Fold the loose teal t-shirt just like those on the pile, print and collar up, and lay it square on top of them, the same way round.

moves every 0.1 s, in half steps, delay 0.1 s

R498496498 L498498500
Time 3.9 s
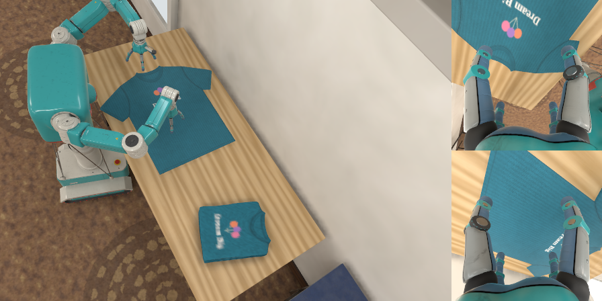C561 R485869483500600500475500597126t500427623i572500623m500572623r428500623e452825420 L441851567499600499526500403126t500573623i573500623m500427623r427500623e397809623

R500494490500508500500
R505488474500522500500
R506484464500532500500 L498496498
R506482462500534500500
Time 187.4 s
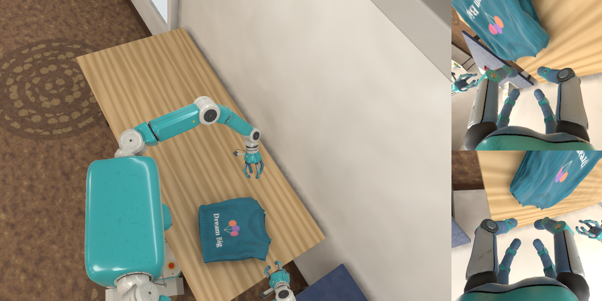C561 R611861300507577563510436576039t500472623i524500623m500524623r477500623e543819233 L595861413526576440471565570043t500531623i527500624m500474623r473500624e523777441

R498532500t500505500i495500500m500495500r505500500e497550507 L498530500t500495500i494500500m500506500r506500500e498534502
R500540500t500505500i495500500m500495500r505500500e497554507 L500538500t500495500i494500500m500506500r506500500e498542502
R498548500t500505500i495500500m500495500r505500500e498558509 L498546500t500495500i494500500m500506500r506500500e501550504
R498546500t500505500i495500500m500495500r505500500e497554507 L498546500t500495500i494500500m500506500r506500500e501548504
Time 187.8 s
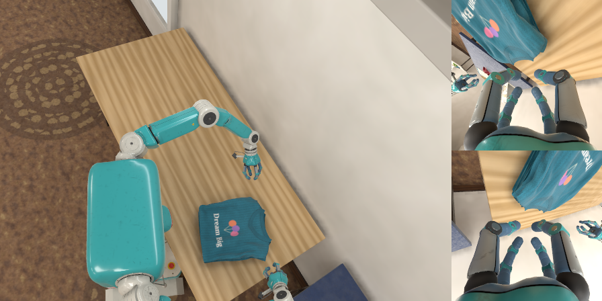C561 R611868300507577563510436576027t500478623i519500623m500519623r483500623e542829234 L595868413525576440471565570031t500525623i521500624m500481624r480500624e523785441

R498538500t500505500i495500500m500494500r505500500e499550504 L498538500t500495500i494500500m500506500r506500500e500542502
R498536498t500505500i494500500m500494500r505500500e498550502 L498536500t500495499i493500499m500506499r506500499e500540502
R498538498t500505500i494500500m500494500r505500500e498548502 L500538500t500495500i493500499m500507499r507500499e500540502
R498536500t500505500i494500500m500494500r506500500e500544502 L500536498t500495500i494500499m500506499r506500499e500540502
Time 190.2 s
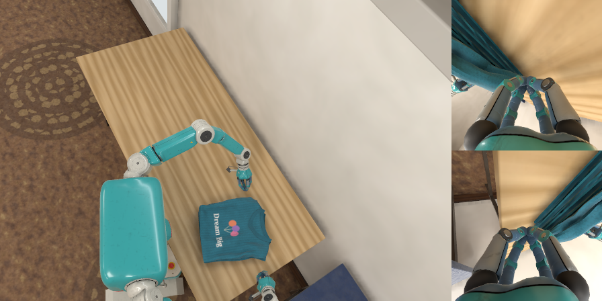C561 R612910300507577563510436576001t500492624i506500624m500507625r494500624e542880237 L595910413525576440471565570001t500508624i507500624m500493625r493500624e524826444

R499500504 L499502496
R500500508 L501506494i492500496m500508496r508500496
R500500510r507500496 L502508491
R500500510i493500496m500492496 L502506489
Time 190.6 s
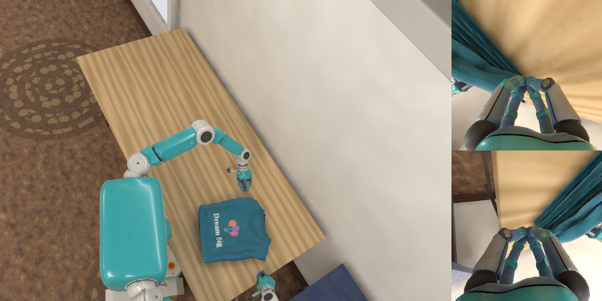C561 R612911301507577563510436576001t500492624i506500624m500507625r494500624e543880237 L595912413526576440471565570001t500507624i507500624m500493625r493500624e525827444

R498500511m500492496 L502506489
R499500513t500504497m500492495 L504508489t500496497m500508495
R501500514 L503508487i493500495r507500495
R501498514 L503508487i493500496r507500496
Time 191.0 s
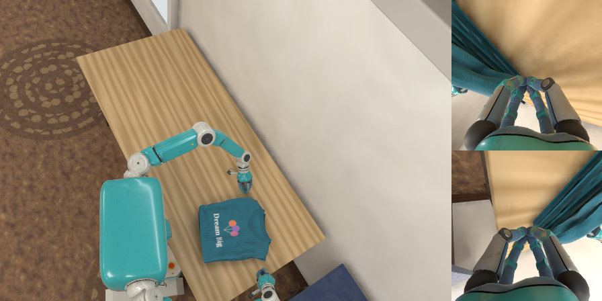C561 R612911303507577563510436576001t500492623i507500624m500507625r494500624e543880239 L596914410525576440471565570001t500508624i507500624m500493625r493500624e526828442

R499498515 L505506487m500507496r507500496
R500498516m500493496 L505504485
R502498518 L504504481e507500478
R502498516r506500496 L506502480
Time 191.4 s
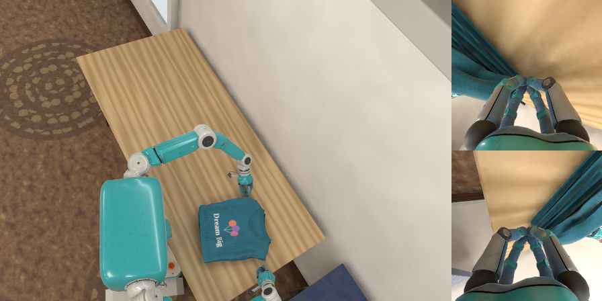C561 R612912306507577563510436576002t500492623i506500624m500507624r494500624e544880241 L598916407525576440471565570001t500508623i507500624m500493624r493500624e527830440

R499498515 L506500480
R498498517 L504500481t500494497i489500497m500511496r511500497
R500496518t500504498i494500496 L504494483t500482489i471500483m500529482r529500483
R500494518 L504490483t500473478i458500463m500542463r543500463
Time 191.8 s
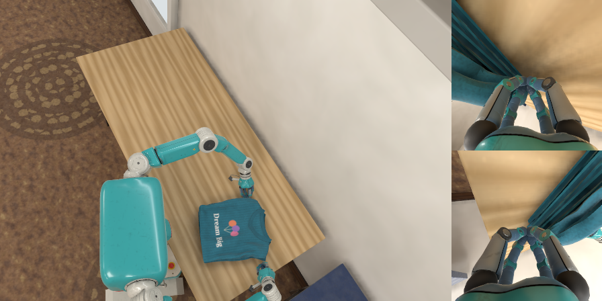C561 R613912310507577563510436576002t500492623i506500624m500507624r493500623e545880244 L599917403526576440471565570001t500508623i507500624m500493624r493500624e529831436

R500494516t500506497i489500497m500488497r511500498 L505486485t500470474i455500453m500545453r546500453
R500494516t500518489i471500483m500469483r529500484 L503482487i456500452r545500452
R498492517t500528479i458500464m500456463r543500464 L504480489t500472476r545500452
R497492515t500530474i455500453m500452451r546500452 L502480489t500473476i456500452
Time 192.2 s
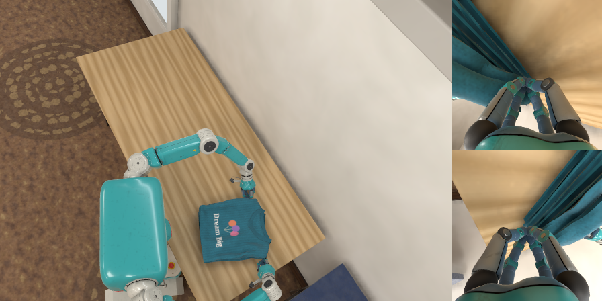C561 R613911314507577563510436576000t500493623i505500625m500507626r495500625e546880246 L601914400526576440471565570000t500504621i504500625m500495625r496500626e530829434

R499492515 L500480492i455500452m500545452r546500451
R499492513t500528475r546500451 L500480492
R496490511m500452450 L502482491
R497490513i455500452 L502484489r546500451
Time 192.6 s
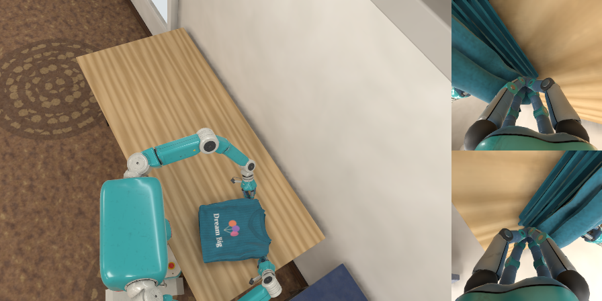C561 R613910317507577563510436577000t500496622i504500625m500505626r496500626e547879248 L601911398526576440471565570000t500504621i504500626m500495625r496500626e530826433

R497490515t500528476r547500451 L501484487500500500500
R497490515 L501486485
R495492515 L499488486
R496494511m500452449r547500450 L499492488
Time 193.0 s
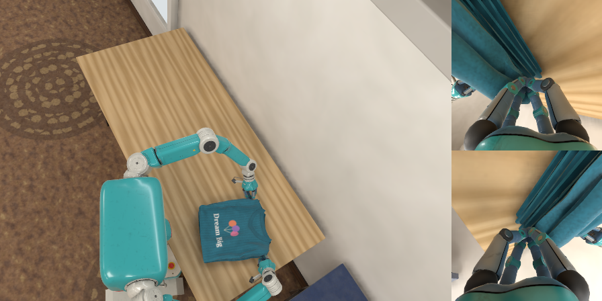C561 R613908319508577563510436577000t500496622i504500626m500505627r496500626e548879249 L602908396526576441470565570000t500504621i504500626m500495626r496500626e530824432

hold
L499498494
R497500505
hold
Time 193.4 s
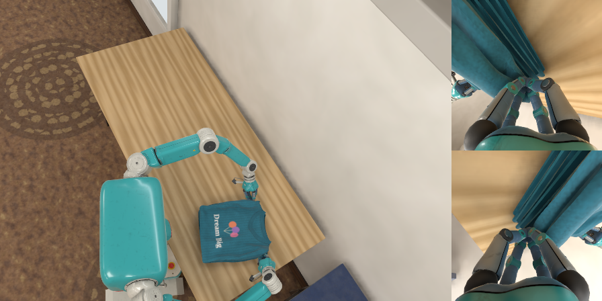C561 R613908320508577563510436577000t500496622i504500626m500506627r496500626e548878250 L602907395526576441470565570000t500504621i504500626m500495626r496500626e530824431

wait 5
L498498498
hold
hold
hold
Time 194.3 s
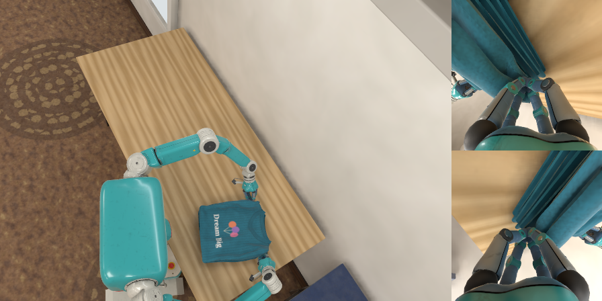C561 R613908320507577563510436576000t500496622i504500626m500506627r496500626e548878250 L602907395526576440471565570000t500504621i504500626m500494626r496500626e530824431

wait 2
R497498505 L499496496
R497496507 L501496494
R498494511 L502496491
R499494513 L502496489
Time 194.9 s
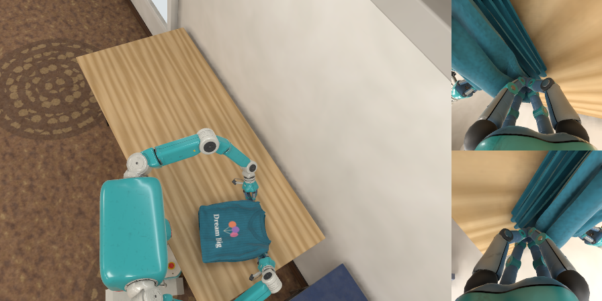C561 R613907321507577563510436576000t500496622i504500626m500506627r496500626e548878250 L602907394526576440471565570000t500504621i504500626m500494626r496500626e530824431

R499496513 L499498488
R498496511 L499500488
R500496508 L499500486
R499498506 L499502488
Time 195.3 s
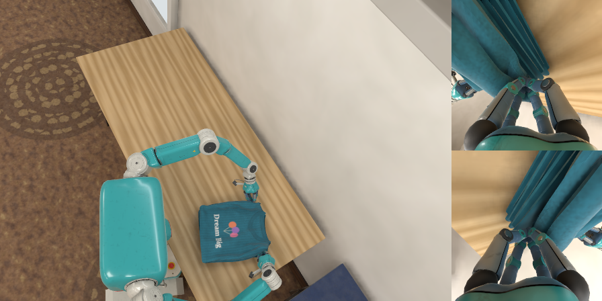C561 R612907324507577563510436576000t500496622i504500626m500506627r496500626e548878252 L603906392526576440471565570000t500504621i504500626m500494626r496500626e530823430

hold
R498498502 L499504496
hold
hold
hold
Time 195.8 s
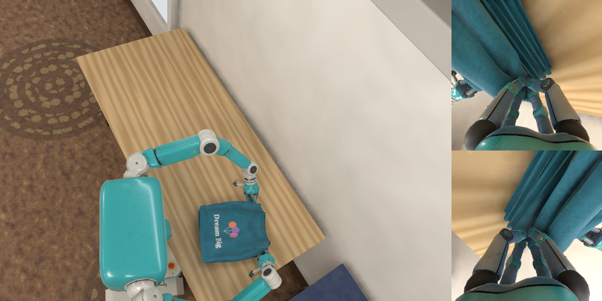C561 R613907325507577563510436576000t500496622i504500626m500506627r496500626e549878253 L603905391526576440471565570000t500504621i504500626m500494626r496500626e531823429

hold
R501498494 L497506503
R501498487 L496506509
R500498484 L495506515
R500496484 L494506520
R500496482 L493506524
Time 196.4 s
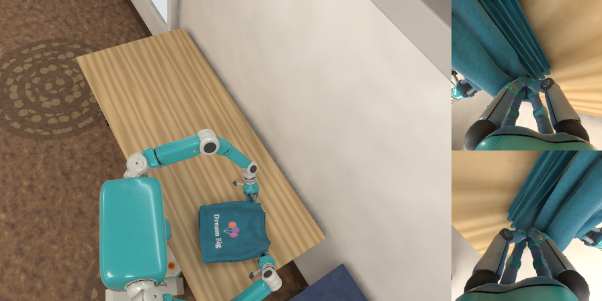C561 R613907323507577563510436576000t500496622i504500626m500506627r496500626e548878252 L603906393526576440471565570000t500504621i504500626m500494626r496500626e530823430

R499498478 L491504525
R499498476 L491500523
R497500476 L491500523
R497500476 L491500525
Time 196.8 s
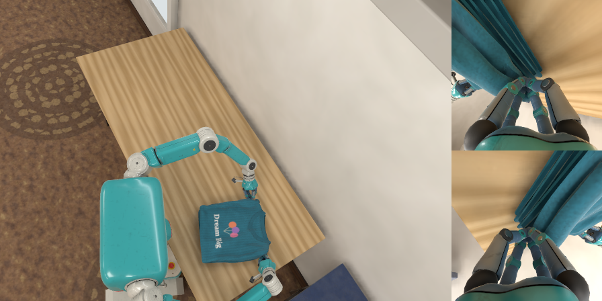C561 R613907318507577563510436576000t500496622i504500626m500506627r496500626e547878249 L601907398526576440471565570000t500504621i504500626m500494626r496500626e529824433

R497500476 L493498522
R497498476 L491496523
R497496476 L491496523
R497494476 L490496521
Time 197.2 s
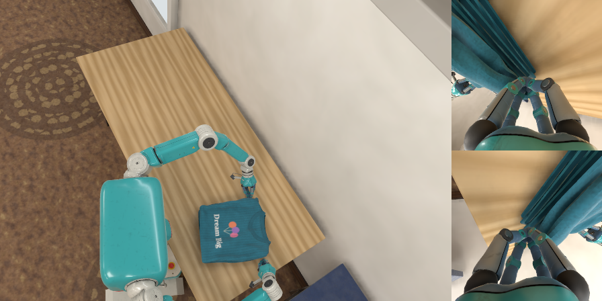C561 R613908313507577563510436576000t500496622i504500626m500506627r496500626e546879245 L600907403526576440471565570000t500504621i504500626m500494626r496500626e528824436

R495496477t500525478i461500455m500459452r539500453 L490496519
R494496481t500520484i467500466m500465464r533500465 L490494519
R494494483t500514490i474500477m500473475r526500476 L489494517
R495494485t500507495i483500487m500482486r517500487 L491494514t500475478i461500455m500540455r539500454
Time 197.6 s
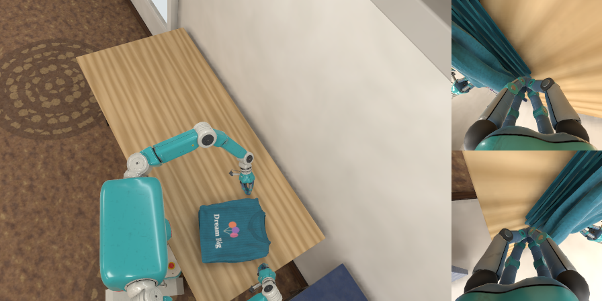C561 R612907308507577563510436576000t500496621i505500625m500506626r495500625e545879242 L598907407526576440470565570000t500504621i504500626m500494626r496500626e526823439

R495494487t500501499i493500496m500493495r507500495 L492496512t500480484i467500466m500534466r533500465
Rt500500499i494500496m500494495r506500496 Lt500486490i474500477m500527477r526500476
Rr506500496 Lt500493495i483500487m500518487r517500487
Ri494500496 L498496498t500499499i493500495m500507495r507500495
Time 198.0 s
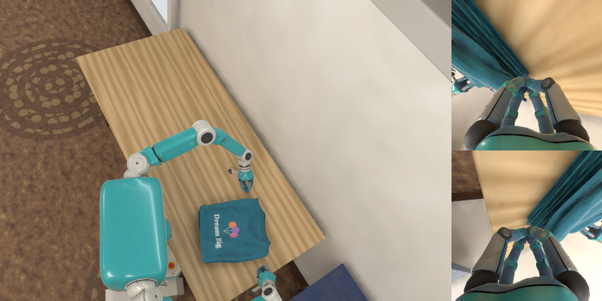C561 R611907305507577563510436576001t500493622i506500624m500508625r494500624e544879240 L596907410526576440471565570000t500504621i505500624m500494624r495500625e525822441

Lt500500499i494500496m500506496r506500496
Li494500496
R500490498 L498490500
R500480498502500500500t500497501i499500500m500498500r501500500e498486502 L498480500e498486500
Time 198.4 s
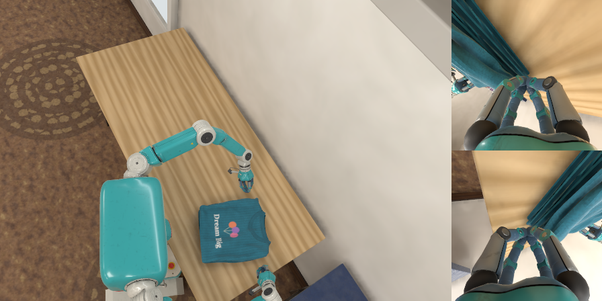C561 R611907305507577563510436576001t500493621i507500624m500508624r493500624e544879240 L596907410526576440471565570001t500507621i507500624m500493624r493500624e525822441

R498468498t500499501e497474505 L498468500m500507496e498476500
R496460501t500499500m500498499r501500499e497464507 L500458500r506500496e498468498
R498452500e499460506 L498454500e498462498
R500444500e501456506 L500446500t500502500i499500499m500501499r501500499e494456499
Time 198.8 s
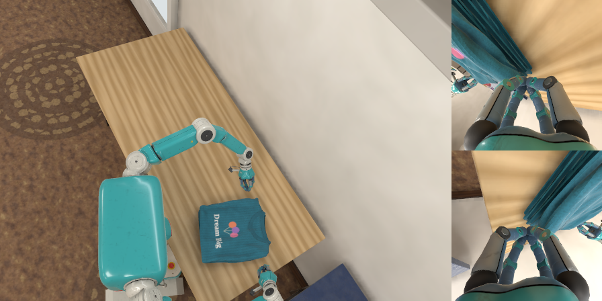C561 R611901305507576564510436576004t500492622i508500625m500509625r492500625e544874240 L596900410526576440470565570001t500507621i507500624m500493624r493500624e525817441

R498448500m500497499e499458506 L498450498t500502501e496458501
R498454500t500496500i497500498m500497498r502500498e499458506 L498452498e496460501
R498458500t500498499i494500496m500494496r505500496e499458504 L498456500e498462498
R498456500e499458504 L498456500e498462498
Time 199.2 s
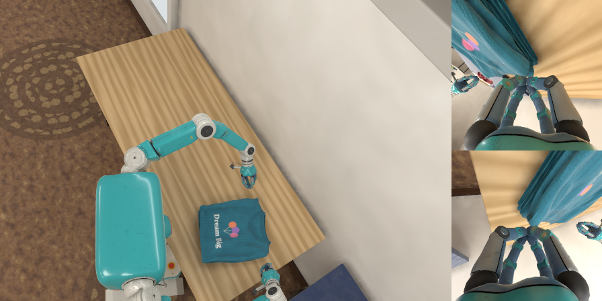C561 R611890305507576564510436576004t500491621i507500625m500509624r492500624e543864241 L596890410526576440470565570004t500509622i508500624m500491624r492500624e524807441

R498456498t500511493i479500485m500479485r520500486e499460504 L498458498t500501500i499500499m500501499e498462498
R498458498t500522485i467500469m500467469r532500471e499460504 L498458498t500501499i496500497m500504497r505500497e500464498
R498458500t500522484i466500466m500466466r533500468e499460504 L498458500t500501498i495500496m500505496e500464500
R498458500t500514490i474500477m500473477r526500478e499460504 L498456500t500494494i485500489m500515489r516500489e498462500
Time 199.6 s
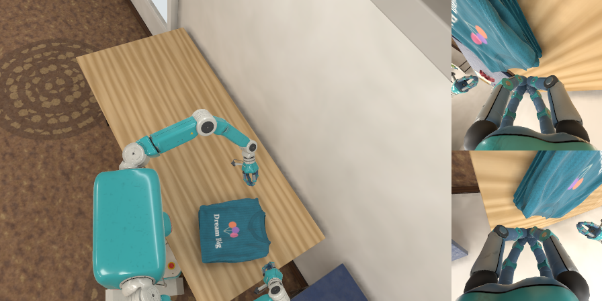C561 R611881305507577564510436576000t500493619i504500622m500507622r495500621e543855242 L596881410526576440471565570004t500509621i508500624m500491624r493500624e523799440

R498456500t500507495i482500486m500481486r518500487e498458502 L498456500t500494496i487500492m500513491r513500491e498462500
R498454498t500500499i491500494m500491494r509500494e498458502 L500454498t500501501i497500499m500503498r503500498e500460500
R498452498t500495502i499500499m500498499r501500500e499458504 L500454498e500460498
R498456498r501500499e499458504 L498454500e500460500
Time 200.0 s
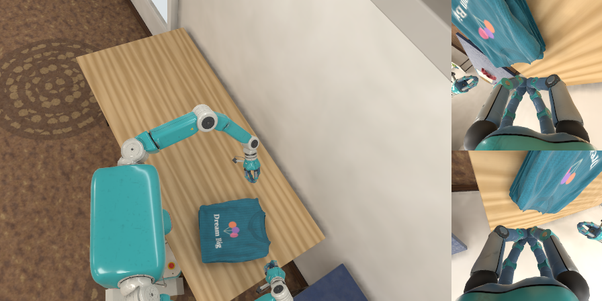C561 R611872305507576564510436576001t500493619i505500622m500507622r495500622e543846243 L596871410526576440470565570003t500508619i506500622m500492622r494500622e523790441

R498454500m500497498e501456504 L498452500e498458500
R498454500t500503498i492500495m500491494r508500495e501458504 L498454500e500458500
R498458500t500515490i476500480m500475480r523500481e499460504 L498458500e500462498
R498466500t500524482i466500464m500465464r533500465e497462505 L498466500e502466500
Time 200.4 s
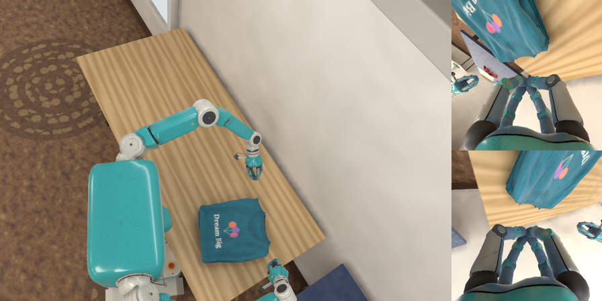C561 R611862305507576564510436576005t500490620i506500622m500508622r494500622e542836244 L596862410526576440471565570005t500510620i506500623m500492622r494500623e523781440

R498474500t500520485i469500468m500468468r530500469e497472505 L498474498e502476500
R498486498t500512491i476500479m500476479r523500480 L498486500
R498494498t500506496i484500488m500484488r515500489 L498494500
Rt500499500i493500496m500493496r506500496
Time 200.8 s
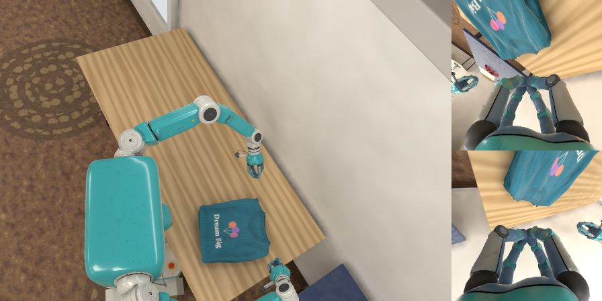C561 R611857305507577564510436576000t500494618i504500620m500506620r496500620e542831244 L596857410526576440471565570005t500510620i506500623m500492622r494500623e523775440

R498492500500500500500t500495502i501500500m500501500r499500501
hold
hold
Rt500507497i488500492m500487492r511500492
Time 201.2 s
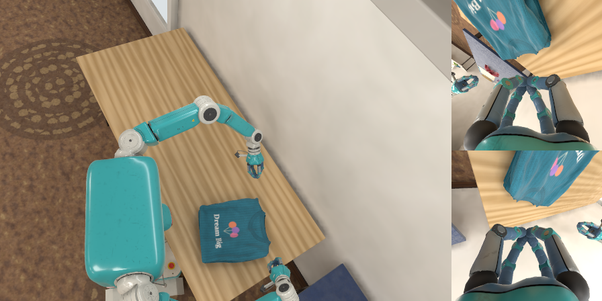C561 R611857305507577564510436576007t500489620i506500621m500510621r494500621e542831244 L596857410526576440470565570005t500510620i506500623m500492622r494500623e523775440

Rt500518488i474500477m500473477r525500477
Rt500525481i467500464m500466464r532500464
Rt500517488i474500475m500473475r526500476
Rt500510494i481500486m500481486r518500486
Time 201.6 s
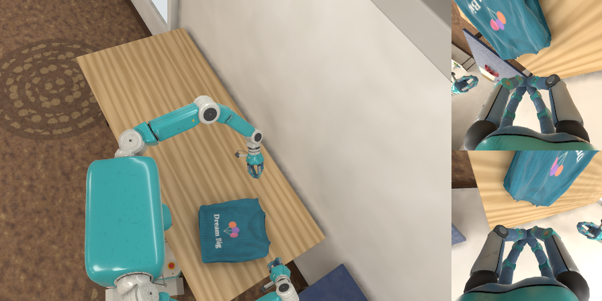C561 R611857305507577564510436576000t500494618i504500619m500507619r496500619e542831244 L596857410526576440470565570005t500510620i506500623m500492622r494500623e523775440

Rt500504497i489500493m500489493r510500493
Rt500498501i499500500m500498500r501500500
Rt500495502i502500502m500502502r498500502
Ri501500501
hold
Rt500510495i486500490m500485489r514500490
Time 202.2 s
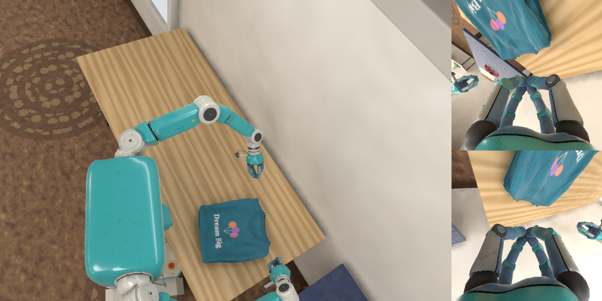C561 R611857305507577564510436576008t500488620i507500621m500510622r493500621e542831244 L596857410526576440470565570005t500510620i506500623m500492622r494500623e523775440

Rt500521486i473500474m500471473r527500474
Rt500526480i468500463m500467463r532500463
Rt500519486i473500473m500472473r527500473
Rt500513491i480500483m500479483r520500483
Rt500507495i487500491m500486491r512500491 Li496500498
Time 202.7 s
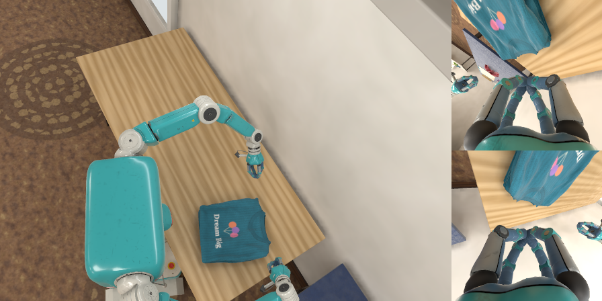C561 R611857305507577564510436576001t500493619i504500619m500507618r496500618e542831244 L596857410526576440470565570005t500510620i506500623m500492622r494500623e523775440

Rt500500499i495500498m500495498r504500498
Rt500495502i502500503m500502503r497500503
Ri502500502m500501501r498500502
Rt500498501
Rt500506497i491500494m500490494r509500495 Lm500505498r504500498
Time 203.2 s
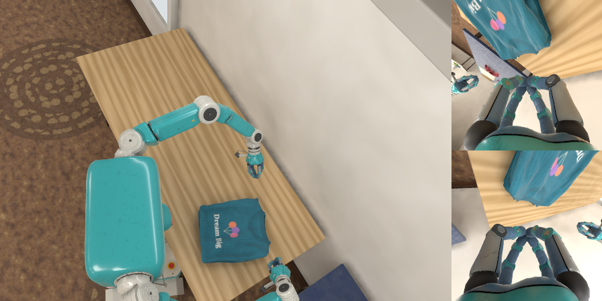C561 R611857305507577564510436576008t500488620i507500621m500510621r493500621e542831244 L596857410526576440470565570005t500510620i506500623m500492622r494500623e523775440

Rt500518488i476500479m500475479r523500480
Rt500526480i468500463m500466464r532500464
Rt500518487i474500475m500473475r525500475
Rt500511493i482500486m500481486r518500486
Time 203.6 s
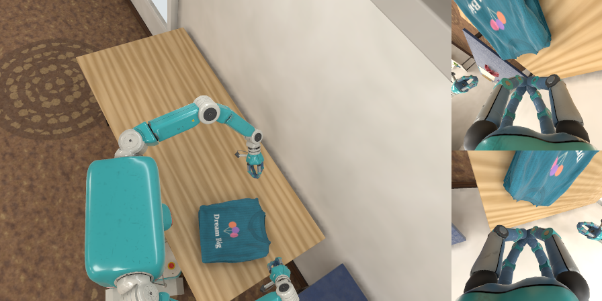C561 R611857305507577564510436576001t500493619i504500619m500507618r495500618e542831244 L596857410526576440470565570005t500510620i506500623m500492622r494500623e523775440

Rt500505497i490500494m500489494r510500494
Rt500498500i498500500m500497500r501500500
Rt500495502i502500502m500501502r497500502
hold
Rr499500501 Lt500499500
Rt500512493i483500487m500482487r517500488
Rt500523484i471500471m500470471r529500472
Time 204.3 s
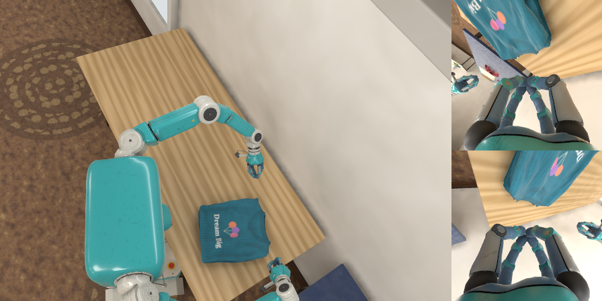C561 R611857305507577564510436576008t500488621i507500621m500510621r492500621e542831244 L596857410526576440470565570005t500510620i506500623m500492622r494500623e523775440

Rt500525480i468500464m500467463r532500465
Rt500517487i475500476m500474475r525500476 Lt500499500
Rt500511492i482500485m500481485r518500486
Rt500505497i489500494m500489493r510500494
Rt500498501i497500500m500497500r502500501 Lt500499500
Rt500495502i502500503m500501502r498500503
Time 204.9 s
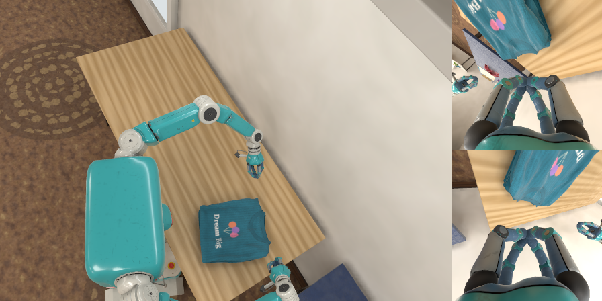C561 R611857305507577564510436576001t500492619i504500619m500507619r495500618e542831244 L596857410526576440470565570004t500509621i506500623m500492622r494500623e523775440

Ri501500501
hold
Rt500512493i483500487m500482487r517500487 Lt500498500
Rt500523484i471500471m500469470r529500470
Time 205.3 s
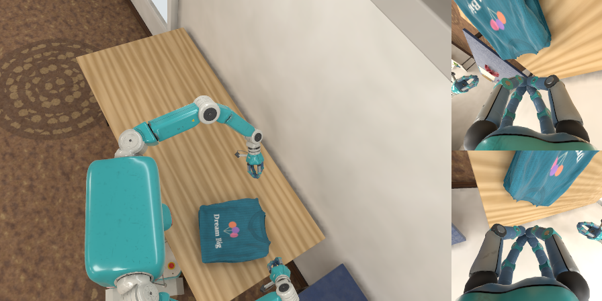C561 R611857305507577564510436576008t500488620i506500621m500510621r493500621e542831244 L596857410526576440470565570004t500509621i506500623m500492622r494500623e523775440

Rt500525480i468500464m500466463r532500463
Rt500517488i474500476m500473476r525500476
Rt500511492i481500484m500480484r519500484
R491496504498502500500t500503498i489500493m500488492r510500493 L494498501t500506503i503500502m500497502r497500502
R478494513495504503500t500473509i523500510m500522509r476500510 L490498502t500530508i531500508m500470508r469500508
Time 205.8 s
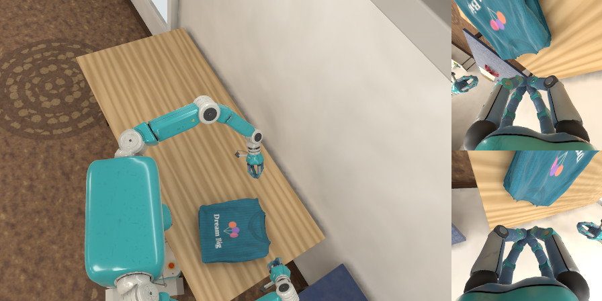C561 R611857305507577564510436576000t500493618i504500618m500507619r496500618e542831244 L596857410526576440470565570004t500509622i507500623m500492622r493500623e523775440

R469492519491506504500t500442508i563500508m500558509r439500509 L486496503t500552504i559500503m500442503r441500503
R462490523488508503500t500439503i572500501m500566502r430500502 L482498502t500554497i561500497m500441497r439500497
R458490524489510505500i553500494m500551493r448500493 L482498504498500498500t500536494
R455490526487510505500t500482494i524500492m500523491r477500491 L480498504i520500494r480500494
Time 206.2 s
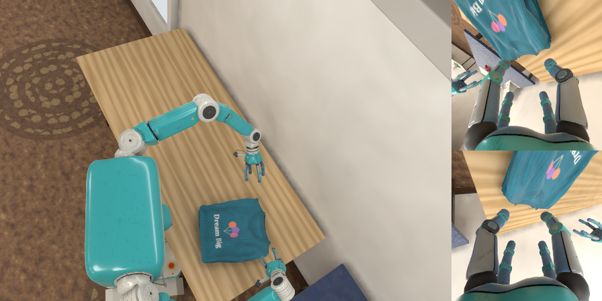C561 R606856309508581558515441579097t500443628i553500630m500554631r447500631e541832243 L594857410526576440470565570097t500555628i554500629m500445629r446500630e522774442

R450488534485510505500t500494497i507500497m500509496r492500496 L479498505i507500497r493500497
R447488536485510507500 L479498505
R444486535483512508500i499500501m500503499r497500499 L477498505498500498500m500499500
R442486535483512506500t500501500r497500499 L475498506t500501500m500501500r500500499e492490510
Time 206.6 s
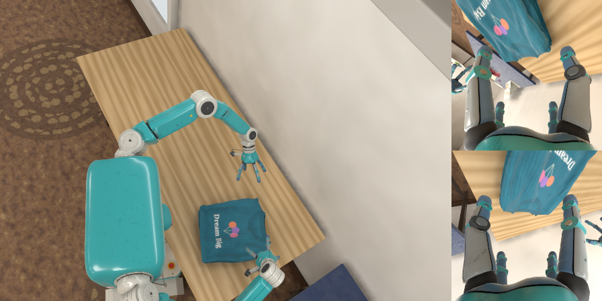C561 R595854316509587549524451584126t500426623i576500623m500573624r428500625e540833244 L590857411526575440471566569126t500572623i573500623m500427623r427500624e519772445

R441486540483512508500r498500498 L475498508m500501500e492488508
R439488540481514508500i498500500m500500499r500500499 L475498506498500500500e490488508
R439486540481514508500r500500499 L475500506i499500500
R437486541483512508500m500500499e518482535 L475500506498500498500
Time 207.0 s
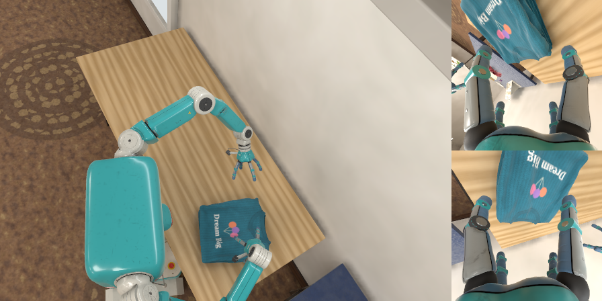C561 R583852324509593535535464587126t500427623i574500624m500574624r428500625e543833250 L585858413527574438471567568126t500573623i573500623m500428623r427500623e517770448

R439486540483512506500e525466529 L475498506
R441488538481514506500m500499500r497500498e527456529 L475498506498500498500
R442488535483514508500m500499500r497500497e528450533 L477498505
R444488535483512508500e526448535 L477498507
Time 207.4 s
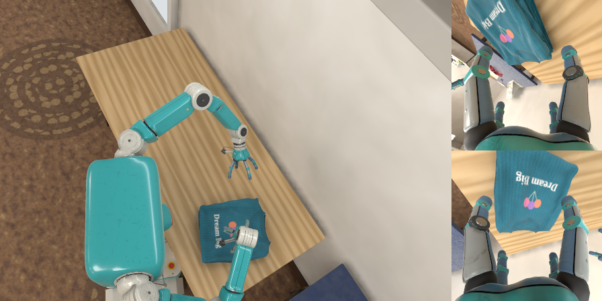C561 R569850332507598521545478586126t500427623i573500623m500573623r431500626e547826257 L579858414527573437471568567126t500573623i572500623m500427623r427500623e514769452

R448488534485510507500i499500500e521452540 L479498505
R450488532485510507500r497500498e515460542 L480498504498502498500
R455490528487510507500e513462540 L480498504
R459492528489510505500e511462539 L480498504
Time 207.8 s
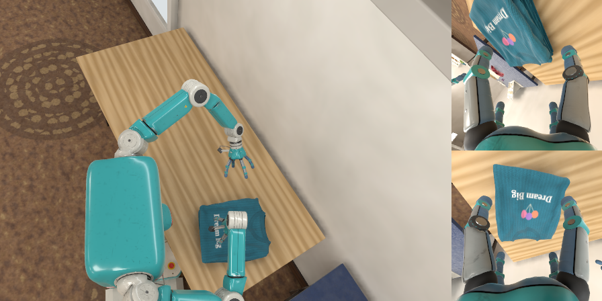C561 R558848339503600509554491584126t500427623i572500623m500572623r428500623e552815266 L575858415527572437472569567126t500573623i572500623m500427623r427500623e511768455

R462492523489508505500e508464535 L484498503
R467492520491506504500e507464529 L486498503
R478494513495504503500e504474520 L490498502
L494496501498500498500
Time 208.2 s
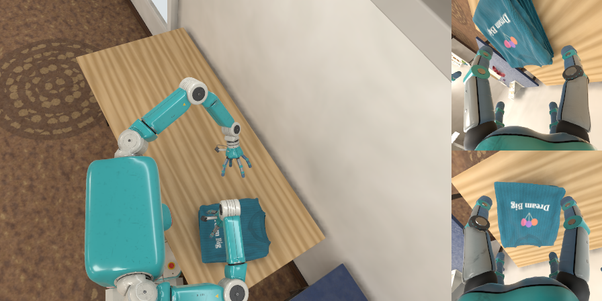C561 R550847345500600500559500581126t500427623i572500623m500572623r427500623e554807274 L572859416527572436472569566126t500573623i572500623m500427623r427500623e509767457

hold
R498496500 L500498498500500500500
hold
hold
